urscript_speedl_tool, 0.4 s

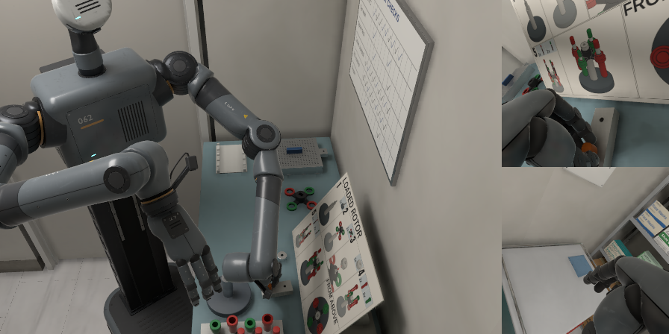R -120 705 496, 0 100 0, 58 0 -81, 96, tips 17 -13 122, 29 106 123, 6 107 125, -18 107 121. L 25 1134 733, 0 100 0, -62 0 -78, 8, tips 17 -35 123, 25 -59 125, 6 -58 124, -13 -40 62. Base. Camera 1175, -2 67 74, 100 2 0

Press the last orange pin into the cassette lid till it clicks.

speedl(in_tool([0.000, 0.000, 0.000, 0.00, 0.00, 0.00]), a=5) # right
rq_move(0) # right
set_thumb([0.000, 0.000, 0.000]) # right
set_index([0.000, 0.000, 0.000]) # right
set_middle([0.000, 0.000, 0.000]) # right
set_ring([0.000, 0.000, 0.000]) # right
speedl(in_tool([-0.012, -0.034, -0.107, 0.00, 0.00, 0.00]), a=5) # left
rq_move(255) # left
set_thumb([0.000, 0.000, 0.000]) # left
set_index([0.000, 0.000, 0.000]) # left
set_middle([0.000, 0.000, 0.000]) # left
set_ring([0.000, -0.001, -0.007]) # left
set_base([0.000, 0.000, 0.000])
